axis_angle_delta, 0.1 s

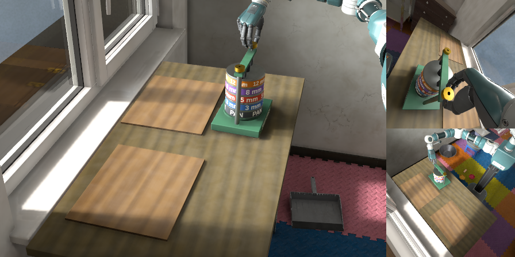R 452 -545 266, 0 0 -100, 57 82 0, 27, tips 15 23 125, 24 66 125, 6 65 126, -10 43 56, -22 41 51. Base. Camera 497 1277 1052, 8 -84 -54, -100 -9 0

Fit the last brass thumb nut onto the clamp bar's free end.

position: 0.0 0.0 -0.2; gripper: 1.3; thumb: 0.1 2.4 -0.7; index: -0.2 -1.2 -0.4; middle: -0.1 -1.1 -0.4; ring: 0.0 0.0 0.0; little: 0.1 0.0 0.0
base: 0.0 0.0 0.0
